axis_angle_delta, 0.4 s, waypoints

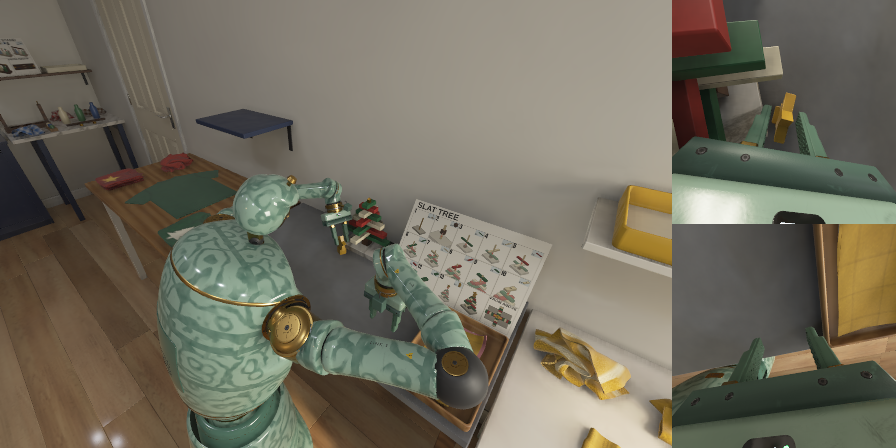R 393 -247 102, 0 0 -100, 21 -98 0, 59. L 562 162 60, -8 -45 -89, -99 16 0, 36. Base. Camera -44 -625 789, 50 67 -55, 80 -60 -1

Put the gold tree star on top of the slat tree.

right position: 0.0 0.0 0.0
left position: 0.0 0.0 -0.3; rotation: -0.59 0.10 -0.80 0.3
